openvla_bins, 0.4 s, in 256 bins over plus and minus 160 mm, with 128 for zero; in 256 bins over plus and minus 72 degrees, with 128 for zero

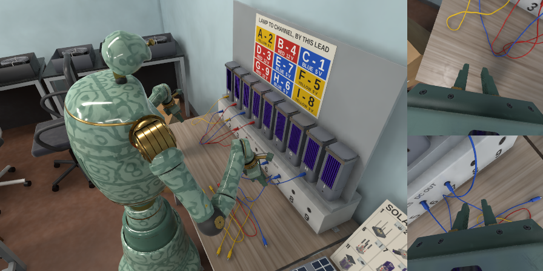R 251 187 1089, 54 66 53, -2 64 -77, 28. L -131 -94 1448, 38 58 72, 53 50 -68, 28. Base. Camera 981, -6 -78 -63

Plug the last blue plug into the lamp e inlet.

123 163 74 131 172 163 65 128 128 128 128 128 128 65 128 128 128
